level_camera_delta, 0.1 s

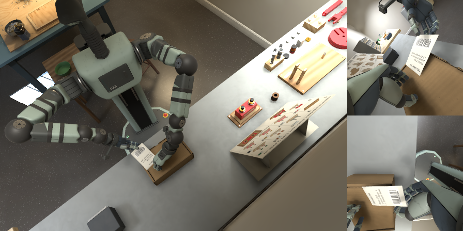R -340 1054 382, 91 38 -14, -33 90 30, 25, tips 12 21 104, 18 58 105, 3 60 105, -10 57 102. L -212 1074 317, 0 100 -1, 80 0 60, 39, tips 12 -14 104, 18 -65 105, 3 -66 105, -11 -66 102. Base. Camera 1170, -13 88 46, 99 15 0

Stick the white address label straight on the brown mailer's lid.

R462494478501500501499t500500500i500499500m500498501r500499500 L496511503500500500500t500500500i500500500m500500500r500500500 B500500500
